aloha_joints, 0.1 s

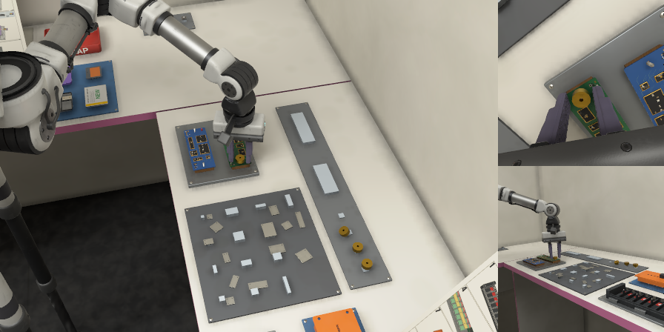R joints -63 102 107 118 87 70 63, 666 56 38, 0 0 -100, -91 43 0, 29. Torso joints 663. Base. Camera 389 -861 1018, 21 65 -73, 95 -31 0
[-1.103, 1.781, 1.861, 2.051, 1.511, 1.219, 1.104, 0.27, 0.663, 0.000, 0.000, 0.000]

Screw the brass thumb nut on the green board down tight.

[-1.099, 1.794, 1.870, 2.051, 1.502, 1.205, 0.599, 0.27, 0.663, 0.000, 0.000, 0.000]
